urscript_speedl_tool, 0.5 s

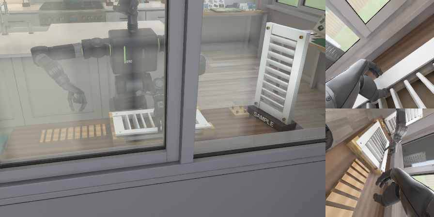R -427 711 1416, 2 91 -42, 100 0 5, 23, tips 15 28 125, 24 65 125, 6 66 126, -10 40 66, -22 39 59. L -7 802 1383, 3 99 -14, -22 14 96, 38, tips 15 -18 125, 23 -71 125, 6 -71 126, -10 -42 56, -22 -42 50. Base. Camera 1653, 1 45 89, 100 -1 0

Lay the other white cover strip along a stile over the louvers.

speedl(in_tool([0.000, 0.000, 0.000, 0.00, 0.00, 0.00]), a=5) # right
rq_move(194) # right
set_thumb([0.000, 0.000, 0.000]) # right
set_index([0.000, 0.000, 0.000]) # right
set_middle([0.000, 0.000, 0.000]) # right
set_ring([0.000, 0.000, 0.000]) # right
set_little([0.000, 0.000, 0.000]) # right
speedl(in_tool([-0.001, 0.010, 0.015, -0.01, -0.06, 0.01]), a=5) # left
rq_move(193) # left
set_thumb([0.000, 0.000, 0.000]) # left
set_index([0.000, 0.000, 0.000]) # left
set_middle([0.000, 0.000, 0.000]) # left
set_ring([0.000, 0.000, 0.000]) # left
set_little([0.000, 0.000, 0.000]) # left
set_base([0.000, 0.000, 0.000])
